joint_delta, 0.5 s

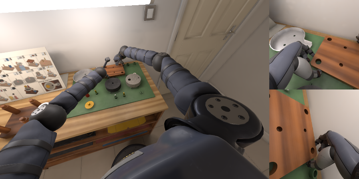R joints 77 30 -88 42 74 -38 -15, 780 -327 34, 16 -32 -93, 89 45 0, 32, tips 15 14 125, 15 77 126, 6 44 74, -10 40 66, -22 39 60. L joints 71 -12 -86 42 31 -55 109, 709 -151 34, 23 -45 -86, -89 -46 0, 29, tips 15 -16 125, 15 -77 126, 6 -44 74, -10 -40 66, -21 -39 60. Torso joints 707. Base. Head -34 52. Camera 113 -42 552, 52 -35 -78, -56 -83 0

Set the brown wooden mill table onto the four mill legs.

R500501500502499500501468t503529494i503472493m500500495r500500496l501501496 L500500500501500500501471t503471493i503530492m500500494r500500494l501499495 B500500500
